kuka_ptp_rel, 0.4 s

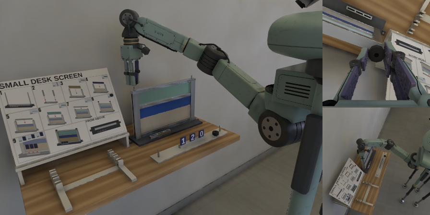R joints 14 112 -73 56 -79 115 -154, 796 171 1089, 0 0 -100, -37 93 0, 30. Torso joints 611. Base. Camera -51 633 1310, 77 -54 -34, -59 -81 -3

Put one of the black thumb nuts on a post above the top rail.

PTP_REL {A1 0.10, A2 -0.17, A3 -0.03, A4 0.36, A5 0.01, A6 -0.16, A7 0.22}
GRIP(0.2)
